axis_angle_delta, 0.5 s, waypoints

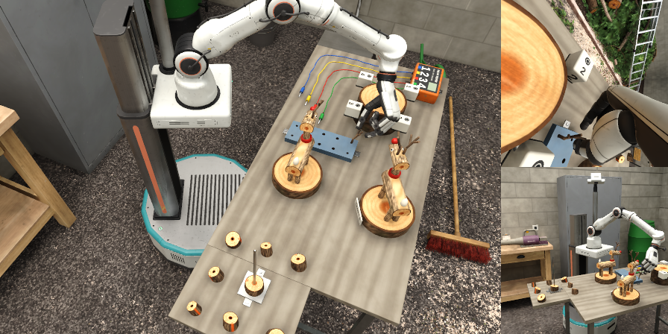R 684 -139 945, -57 -17 -80, 65 -69 -32, 9, tips 21 44 177, 22 88 178, 9 62 105, -14 57 94, -31 56 85. Base. Camera 244 -1112 2026, 1 60 -80, 100 -2 0

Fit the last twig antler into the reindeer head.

position: -1.1 -0.3 -1.6; rotation: -0.77 -0.63 -0.05 0.6; gripper: 0.9; thumb: 0.0 0.0 0.0; index: 0.0 0.0 0.0; middle: 0.0 0.0 0.0; ring: 0.0 0.0 0.0; little: 0.0 0.0 0.0
base: 0.0 0.0 0.0
